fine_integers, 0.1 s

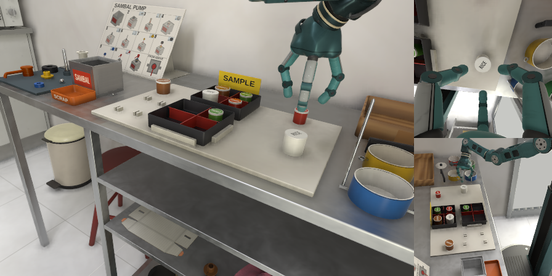R 469 -345 995, 7 0 -100, -35 -94 -2, 65, tips 0 -41 152, 36 21 152, -35 20 152. Base. Camera -123 -452 1173, 77 44 -46, 52 -85 6
46874,-34510,99502,-30779,5583,-1095,6519,0,-4080,15197,3554,2052,15200,-3538,2043,15214,0,0,0

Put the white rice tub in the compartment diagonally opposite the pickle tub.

46876,-34523,96891,-30778,5576,-1086,6505,0,-4090,15195,3538,2096,15193,-3549,2045,15207,-2,0,-2
